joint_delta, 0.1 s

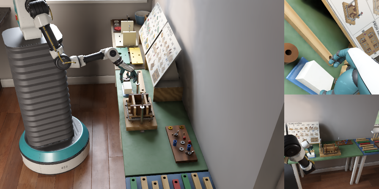R joints 9 17 88 -7 -65 16, 477 -418 81, -9 -25 -97, 95 -30 -1, 64, tips 15 7 124, 24 86 125, 7 86 125, -10 40 66, -21 39 59. Torso joints 440. Base. Camera -247 -2023 1195, 38 73 -57, 90 -44 3

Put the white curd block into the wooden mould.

R498497491496512504499t500500500i500500500m500500500r500500500l500500499 B500500500
